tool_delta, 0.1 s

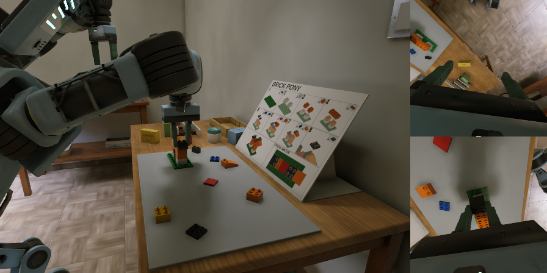R -76 258 762, 0 100 0, -95 0 -32, 31. L -368 13 968, 0 100 0, -77 0 64, 110. Base. Camera 347, 0 30 95, 100 0 0

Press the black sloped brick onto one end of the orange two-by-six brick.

R500501501499500500489 L500500500 B500500500
